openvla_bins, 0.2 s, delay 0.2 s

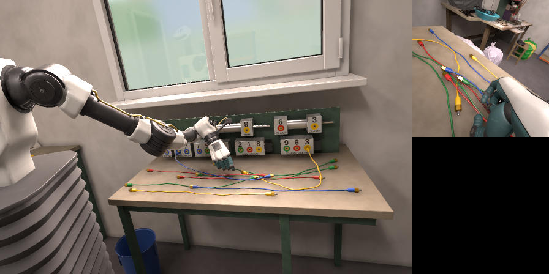R 115 136 1019, 47 83 30, 12 28 -95, 12, tips 17 28 106, 17 66 107, 6 44 74, -10 41 66, -21 40 59. Base. Camera 478, -14 -95 -29

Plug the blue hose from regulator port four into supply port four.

133 139 128 126 128 128 16 128 124 130 128 130 130 128 128 128 128 128 128 128 128 128 128 128 128
